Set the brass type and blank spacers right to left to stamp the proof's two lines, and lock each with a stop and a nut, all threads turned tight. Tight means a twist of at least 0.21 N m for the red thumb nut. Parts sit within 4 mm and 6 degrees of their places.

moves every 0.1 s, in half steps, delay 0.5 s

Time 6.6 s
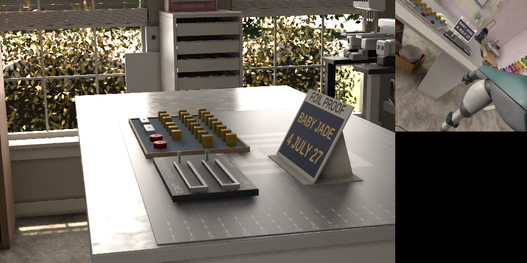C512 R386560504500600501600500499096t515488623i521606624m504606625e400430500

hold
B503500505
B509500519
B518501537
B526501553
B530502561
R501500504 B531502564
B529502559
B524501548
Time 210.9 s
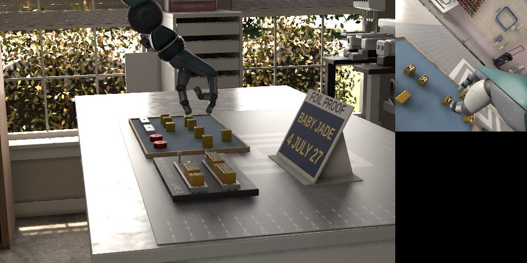C512 R497563614500600500598500519018t515524624i516570625m506543574e425435596

R500544500
R500534500t500504499i500496499m500500499
R500520500t500504500i500495500m500501500
R500510500
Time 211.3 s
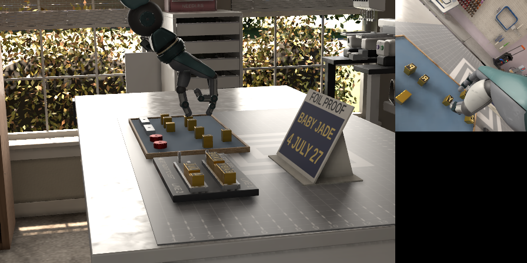C512 R497567614500600500598500519018t515524624i516570625m506543574e426438596

R498506501t500502501i500497501
Rt500503500i500495500
R500500500t500504500i500494500
Rt499504500i500494500
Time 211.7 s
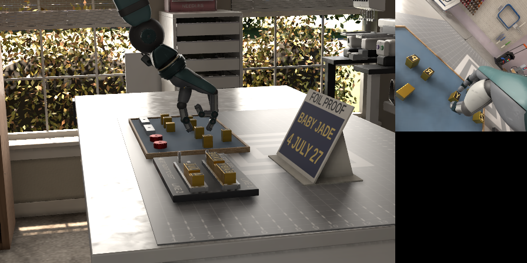C512 R498574614500600500598500519013t516527624i516566625m506544574e427445597

Rt500499500i500498499
Rt500504499i501494498m500500499
Rt501510497i502490496m500500497
R500498500t501514496i502487496
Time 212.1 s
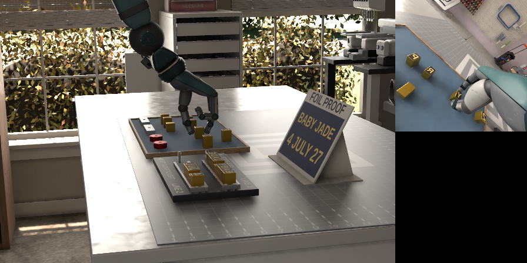C512 R498575614500600500598500519009t516529624i516562626m506544574e427446597

R500486500m500500497
R497470499m500500497
R488452498m500500497
R477442496m500500497
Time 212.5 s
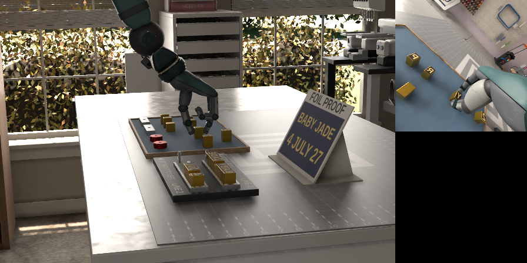C512 R498575614500600500598500519008t516530624i516560625m506544573e427446597

R445458492
R419482485m500500497
R419496485
R435498487
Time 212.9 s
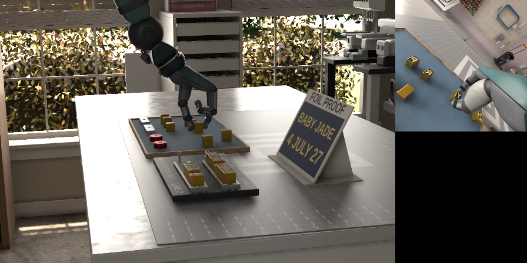C512 R497569614500600500598500519007t516530624i516560625m506544569e426440596

R463500493m500500497
R487500499
hold
hold
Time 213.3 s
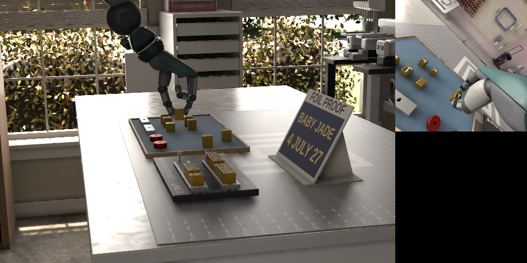C512 R483563611501600500598499519007t516530624i516560625m507544566e424428596

hold
B494500500
B484500500
B472500500
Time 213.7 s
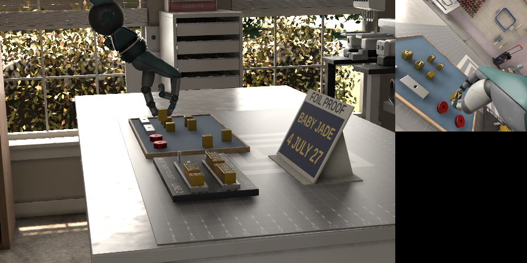C512 R478563610500600500598500519007t516530624i516560625m507544563e423427596

B461500500
B451500500
B443500500
B438500500
B435500500
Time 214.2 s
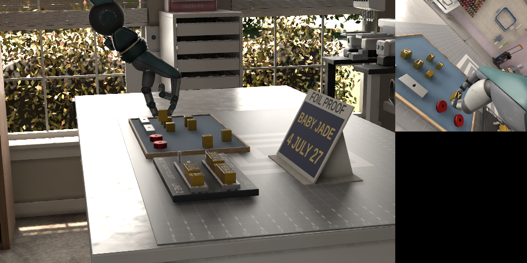C512 R478563607500600500598500519007t516530624i516560625m507544563e424427590

B434500500
R500500500 B434500499
B438500499
B443500500
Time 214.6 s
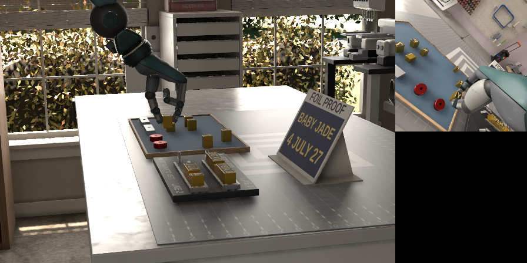C512 R482563585500600500598500519007t516530624i516560625m507544563e429427567

B450500500
B459500500
B469500500
B481500500
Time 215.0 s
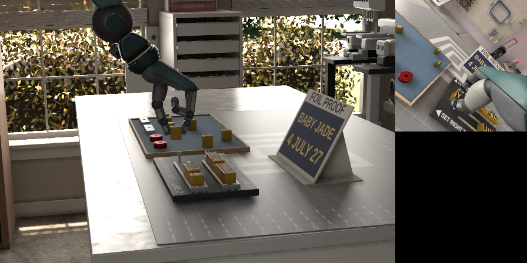C512 R489563553500600500598500519007t516530624i516560625m507544563e434427539

B492500500
hold
hold
hold
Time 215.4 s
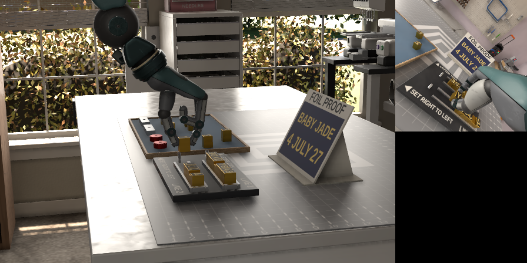C512 R492563537500600500598500519007t516530624i516560625m507544563e437427521

hold
hold
hold
hold
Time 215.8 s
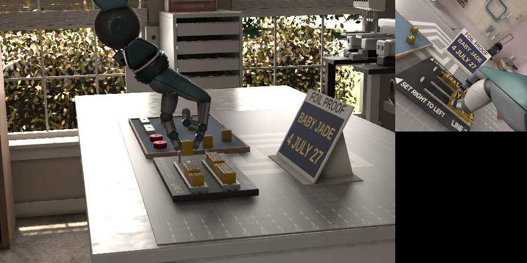C512 R492563534500600500598500519007t516530624i516560625m507544563e438427519

hold
hold
R501508502
R503516503
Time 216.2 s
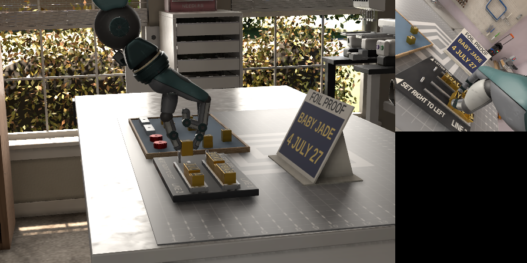C512 R492563534500600500598500519007t516530624i516560625m507544563e438427519

R503528503502502499500
R500538500
R500534500
R500522500
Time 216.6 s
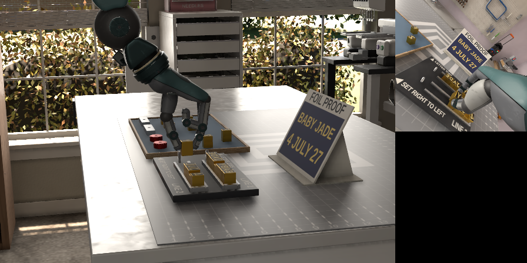C512 R492564534500600500598500519007t516530624i516560625m507544563e438428519

R499510498
R500506496
R500504496
R501502497t502513496m500501499
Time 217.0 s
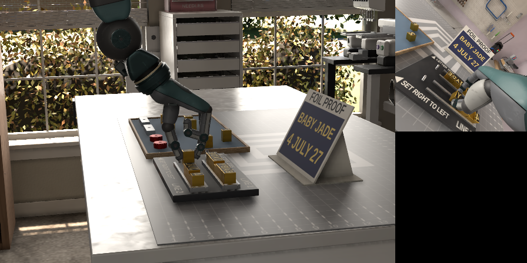C512 R493571534500600501598500518007t516530624i516560625m507544563e440434520

hold
R500500500
hold
hold
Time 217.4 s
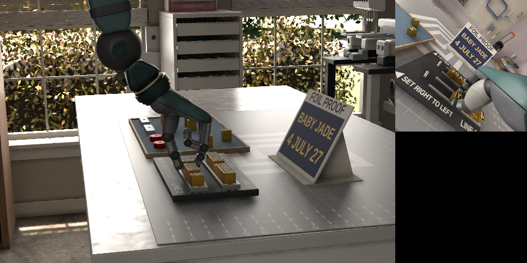C512 R493573534500600501598500518007t516530624i516560625m507544563e440436520

Rt501510497i501491497
R500500500t500503499i500497499
Rt500499500i500501500
Rt500497500i500503500
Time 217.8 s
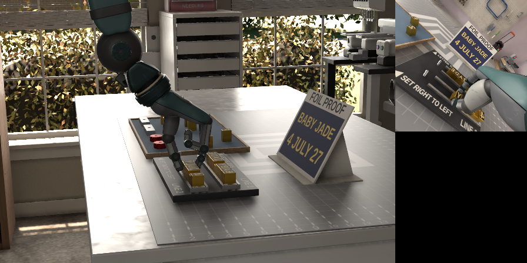C512 R493573533500600501598500518008t516530624i516560625m507545562e440436520

Rt500495500i500505500
Rt500493500i500509500m500499505
Rt500497500i500507500m500498507
Ri500503500m500500506
Rm500500506
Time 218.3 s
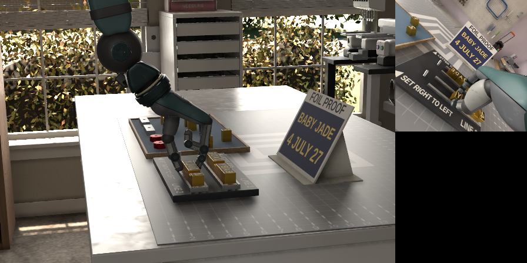C512 R493573533500600501598500518011t516528624i516562626m507545562e440436520

Rm500500505
R498496501t499501500m500500502
R498486501m499500502
R501476502
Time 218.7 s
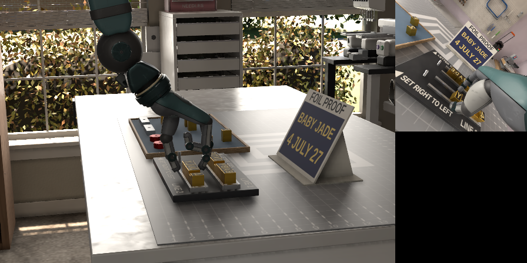C512 R493573533500600501598500518019t516523624i516570626m507544569e440436520

R507464501
R514456503498498501500m500500501
R527466504
R535482507
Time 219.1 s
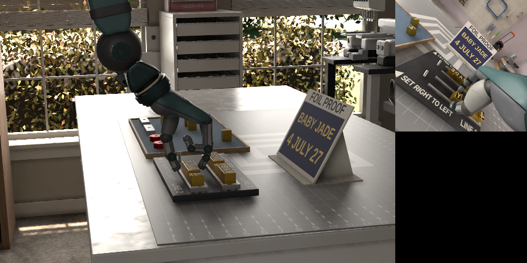C512 R493571534500600501598499518017t515524624i516569626m506544573e440435520

R526494505
hold
hold
hold
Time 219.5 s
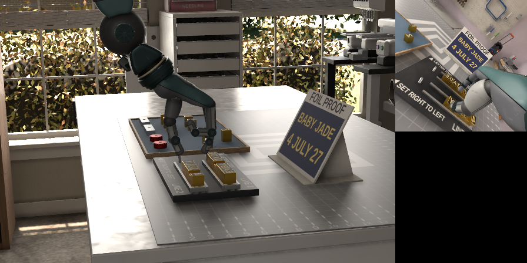C512 R496564534500600500598500519017t515524624i516569626m506544574e438429519

hold
hold
B505500500
B514500500
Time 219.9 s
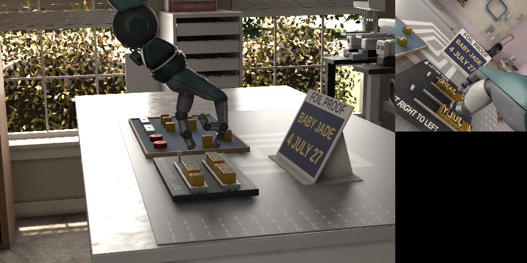C512 R499563535500600500598500519017t515524624i516569626m506544574e439429519

B525500500
B534500500
R500500504 B543500500
B550500500
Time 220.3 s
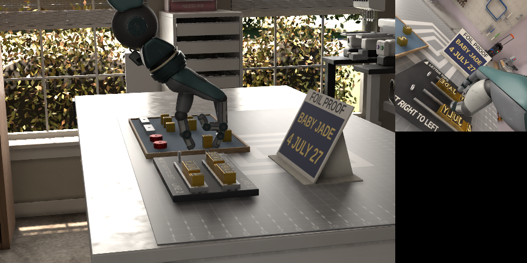C512 R499563535500600500598500519017t515524624i516569626m506544574e438429520

B557500500
B562500500
B566500501
B569500501
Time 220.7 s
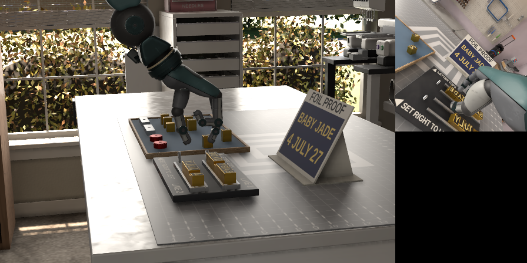C512 R496563551500600500598500519017t515524624i516569626m506544574e436429534

B570500500
B569500500
B566500500
B562500500
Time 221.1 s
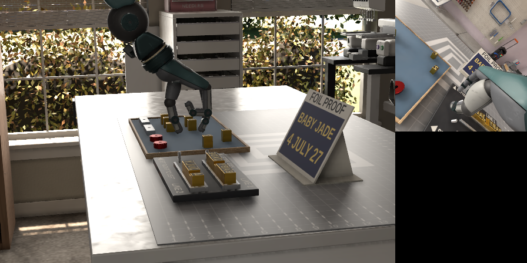C512 R492563575500600500598500519017t515524624i516569626m506544574e431429559

B557500500
B551500500
B544500500
B535500500
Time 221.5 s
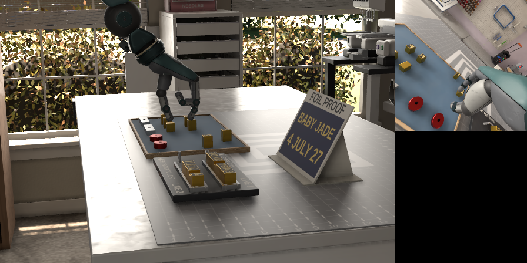C512 R486563604500600500598500519017t515524624i516569626m506544574e425429588

B526500500
B516500500
hold
hold
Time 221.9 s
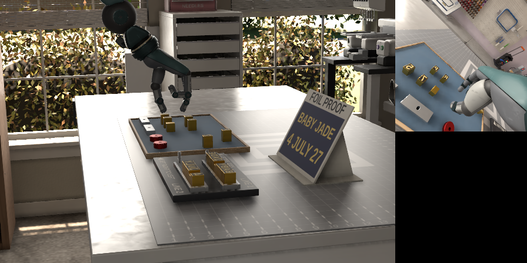C512 R482563626500600500598500519017t515524624i516569626m506544574e421429610

hold
hold
hold
R499516503
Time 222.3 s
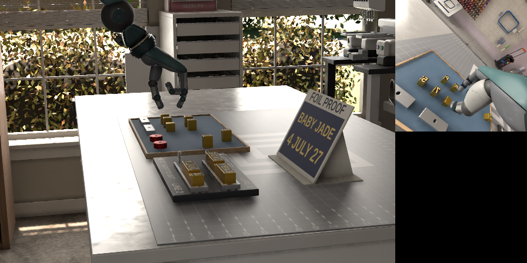C512 R480563634500600500598500519017t515524624i516569626m506544574e420429618

R499534498
R500544500
R500544500500498500500t500499500
R498532501t500503500i500495499m500500499
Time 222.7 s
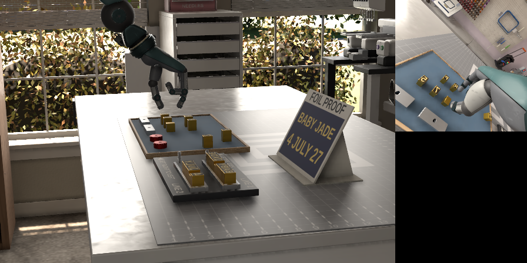C512 R481563633500600500598500519017t515524624i516569626m506544574e420429618

R500520500i499495500m500499500
R500510500500500500500t500504500m500500501
R500506500t500503500i500496500m500500501
Rt500503500i501494500
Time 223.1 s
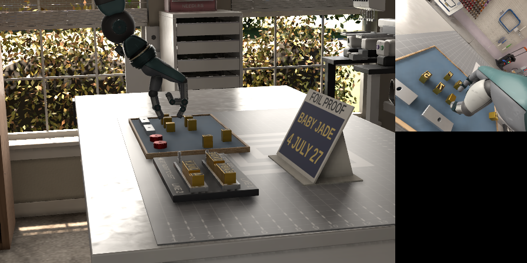C512 R480573633500600499598500520017t515524624i516569626m506544574e421437618

Rt500503500
Rt500503500i500499500
Rt500503499i500496498m500500499
Rt501508498i501491497m500500497
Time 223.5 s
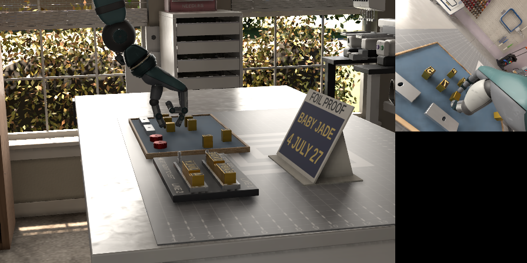C512 R480575633500600499598500520011t515528624i515564626m506543574e422440618

Rt501512497i502487496
R500498500m500500497
R499488498t501513496i502488496m500500497
R497474499m500500497
